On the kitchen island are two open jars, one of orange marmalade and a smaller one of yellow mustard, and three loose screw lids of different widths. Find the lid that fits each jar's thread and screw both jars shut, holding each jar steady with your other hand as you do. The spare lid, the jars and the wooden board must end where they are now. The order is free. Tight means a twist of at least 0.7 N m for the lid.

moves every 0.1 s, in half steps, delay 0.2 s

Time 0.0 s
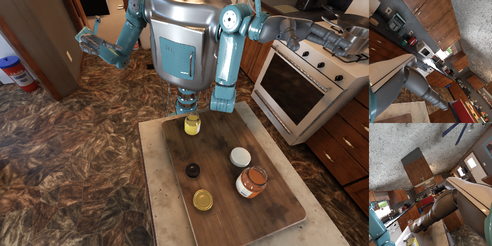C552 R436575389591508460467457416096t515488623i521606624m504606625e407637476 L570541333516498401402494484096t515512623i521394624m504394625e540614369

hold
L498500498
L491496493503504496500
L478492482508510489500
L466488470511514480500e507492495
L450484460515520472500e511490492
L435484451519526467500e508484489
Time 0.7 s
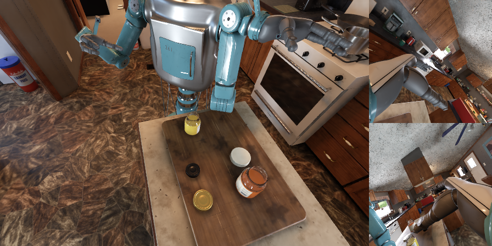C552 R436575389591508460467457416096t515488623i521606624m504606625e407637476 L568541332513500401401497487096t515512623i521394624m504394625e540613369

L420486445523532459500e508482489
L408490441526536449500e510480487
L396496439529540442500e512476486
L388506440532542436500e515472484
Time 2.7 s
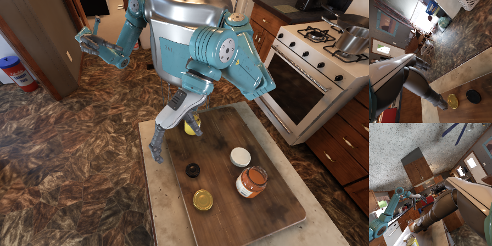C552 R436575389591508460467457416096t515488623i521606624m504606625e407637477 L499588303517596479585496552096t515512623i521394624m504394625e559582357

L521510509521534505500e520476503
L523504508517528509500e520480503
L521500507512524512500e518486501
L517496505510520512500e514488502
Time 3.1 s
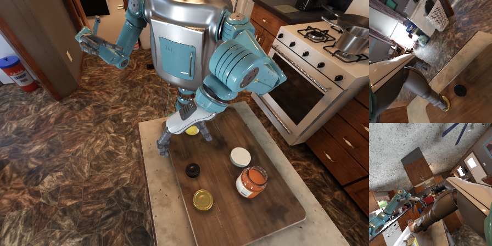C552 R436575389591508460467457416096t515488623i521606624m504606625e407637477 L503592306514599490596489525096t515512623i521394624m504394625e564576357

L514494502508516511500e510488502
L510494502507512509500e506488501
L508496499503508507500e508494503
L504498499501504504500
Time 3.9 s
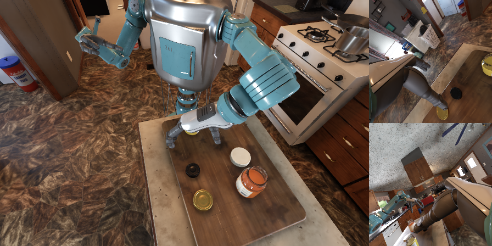C552 R436575389591508460467457416096t515488623i521606624m504606625e407637476 L508591307500600500600500502096t515512623i521394624m504394625e568573358

R511510494504500501500 L500516500t500496501i500505501m500505500
R525520486506500501500 L500534500t500490501i500510501m500511500
R543532474510500502500 L500552500t500489501i500512501m500512500
R554542468514500502500 L500566500t500491500m500506500
R562548463518502503500 L500578500t500490501i500505501m500502500
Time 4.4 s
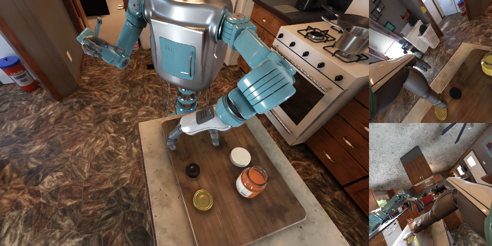C552 R438577388591510460467458415096t515488623i521606624m504606625e408637476 L508595307500600500600500502092t515507624i521400625m504399625e569575358

R569554458520502503500 L500582500t500499500i500501500m500502500
R574556457519500505500 L500574500t500495500i500502500
R572558457519500505500 L500560500t500484500i500509500m500506500
R572556457520502503500e538508467 L500542500t500500499i500501500m500503500
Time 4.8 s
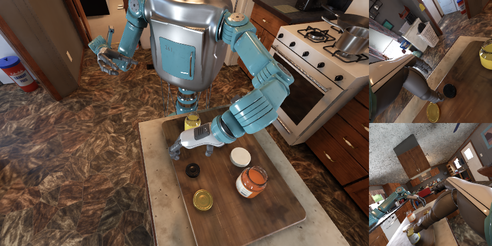C552 R450586381591515461468467411096t515488623i521606624m504606625e413639472 L508608307500600500600500502074t515496625i521408626m504405625e572583359

R574556457520502503500e515496470 L500528500t500494500i500504500m500505500
R572556455520500503500e507490469 Lt500508499i500496499m499500500
R570558456520500503500e506486464 L500504500t500506500m500499500
R569556458519502505500e500482460
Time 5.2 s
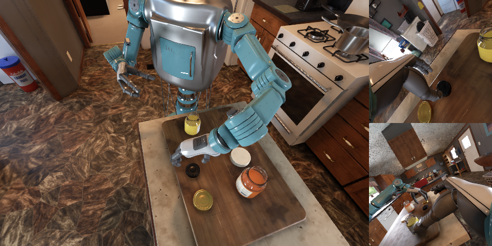C552 R468600371590524464468481407096t515488623i521606624m504606625e420640466 L508621307500600500600500502064t515491625i521413626m504411625e573588360

R565552460517502505500e499478457 Li500499500
R554544466516500502500e512486463
R543534474512500502500e526496474
R529522484508502501500e525502484
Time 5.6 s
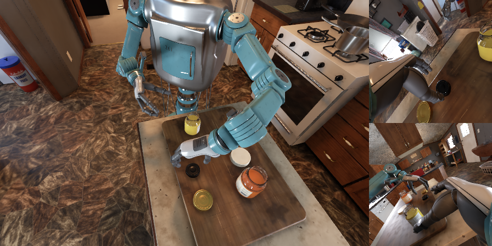C552 R483613361589531468468494405096t515488623i521606624m504606625e420637457 L508621307500600500600500502071t515496625i521410625m504410625e573588360

R518514491506502501500
hold
hold
hold
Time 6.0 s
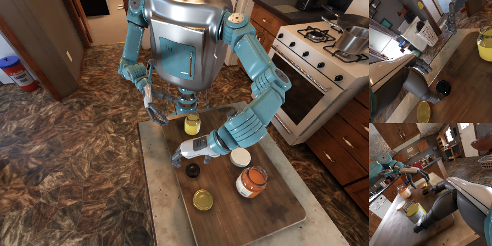C552 R490618357589534470468500405096t515488623i521606624m504606625e425636453 L508621307500600500600500502072t515497625i521410625m504410625e573588360

hold
R515510494t500502501i500498501m500497500 L502518498t500498500i500503500m500503500
R534520489t500505501i500495501m500495500 L505536497t500497500m500501500
R551526482t500504501m500495500 L505548495t500489500i500507500m500504500e505514505
R560528479t500505501i500495500m500495500 L503550496t500499500i500501500m500501500e503514505
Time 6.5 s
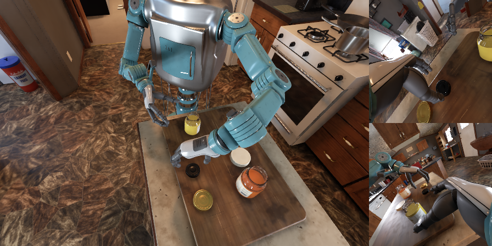C552 R491619357589534470468500405096t515488623i521605624m504606625e426637452 L509623307500600500600500502071t515496625i521411625m504410625e573589360

R558524481t500507501i500496501m500498500e537496482 L502540498t500501500i500499500
R551518484t500502500i500499500m500498500e522490479 L502526500
R539514486t500504501i500497501m500498500e509488479 L500518500
R530512491t500498500i500501500m500499500e503488482 L500514500
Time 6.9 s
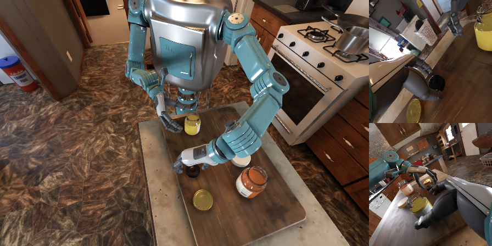C552 R503625353589534470468500405089t515495625i521598626m504600625e435637449 L509632307500600500600500502064t515492625i521414625m504413625e574592361

R515506494 L500508500
R504502499t500498499
hold
Lt500501500
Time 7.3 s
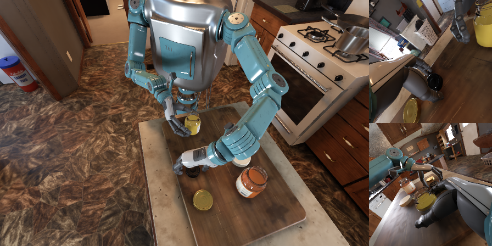C552 R509627351589534470468500405088t515496625i521598626m504598625e436635446 L509635307500600500600500502065t515493625i521413625m504413625e574593362

Rt500502500i500499500m500497500
Rt500505500i500493499m500495500 L500502500
Rt500505500i500497499m500495500e491494494 L500498500i500499500
Rt500505500i500497499m500495500 Lm500499501
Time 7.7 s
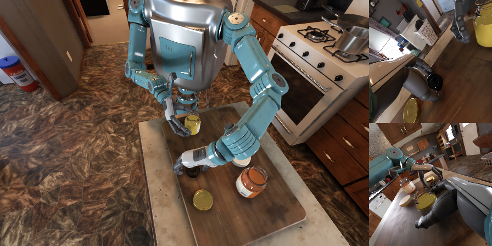C552 R509627351589534470468500405087t515496624i521598626m504598625e436635446 L509635307500600500600500502065t515493625i521413625m504413625e574593362

Ri500498500m500499500
Rt500511501i500491501m500496500
Rt500503500i500497500m500499500
Ri500498500m500498500 Lt500498500i500503500m500503500
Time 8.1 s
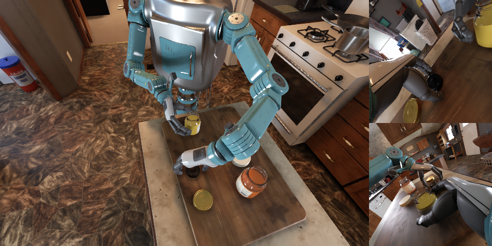C552 R510627351589534470468500405075t515502624i521592625m504592625e435634445 L509634307500600500600500502066t515494625i521412625m504412626e574593362

Rt500503499i500495500m500494500 Lt500493500i500508500m500508500
Rt500510500i500489500m500488500 Lt500489500i500512500m500512500
Rt500511500i500488500m500488500 Lt500489500i500512500m500513500
Rt500511500i500497500m500488500 Lt500490500i500512500m500512499
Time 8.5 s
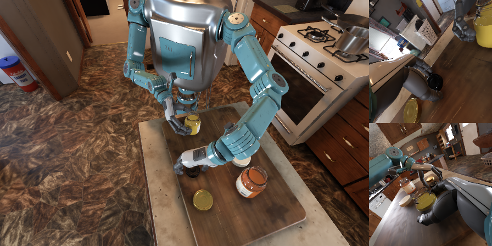C552 R509627351589534470468500405063t516508624i521585626m504587625e435634445 L509634307500600500600500502057t515490625i521418625m504417626e574593361

Rt500507499i500496499m500499499 Lt500502500i500501500m500501500
Rt501522496i500488498m500496498 Lt501487498i500507498m500503498
Rt502535492i499479496m500491497 Lt502472493i499514496m500507497
Rt502536491i499477496m500488498 L500496500500498500500t503462489i499522494m500512496
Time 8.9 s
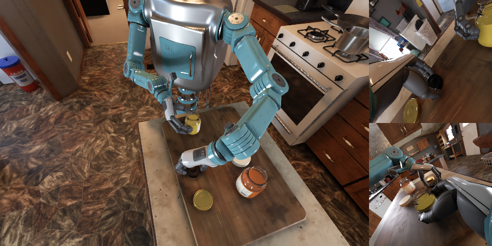C552 R510627351589534470468500405054t515512624i521580625m504581625e435634445 L509634307500600500600500502046t515487625i521425626m504425626e574593361

Rt503537490i499475495m500485497 L501478504500492500500t503465489
L502458510500486500500t503464489i499525493m501515496
L500446536500478500500
Rt503538490 L498442564500472502500
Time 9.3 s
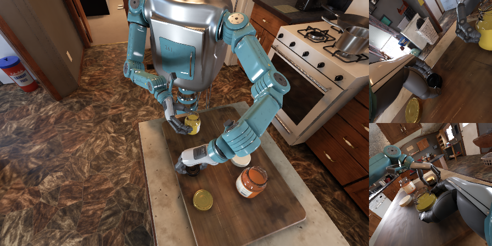C552 R509627351589534470468500405052t515514624i521580625m504581625e435634445 L510631307500600500600500506042t515482624i521425625m503425625e575592362

L501442583500468502500
L502442591502468500500
L499442595502468500500
L497442595502466500500
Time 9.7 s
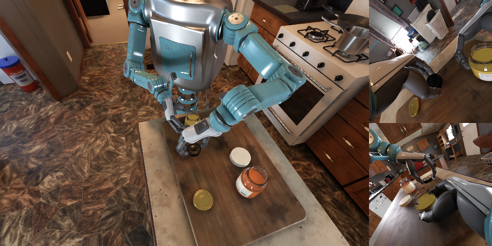C552 R509627351589534470468500405052t515513625i521580625m504580625e435634445 L510619321500600499596500527042t515483624i521426625m504426625e588589366

L500442593502466500500
L500448589502466500500
L499474571502470500500
L498500548502474500500e504490501
